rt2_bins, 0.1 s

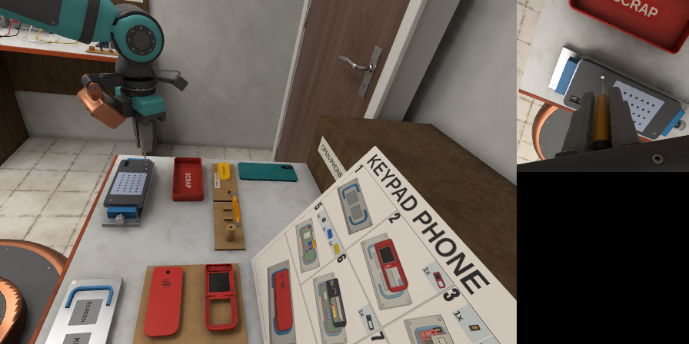R 424 245 101, 0 0 -100, 74 -67 0, 14. Camera 628 -303 450, 8 82 -57, 99 1 15

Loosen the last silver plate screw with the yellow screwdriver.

0 128 128 126 128 128 131 254
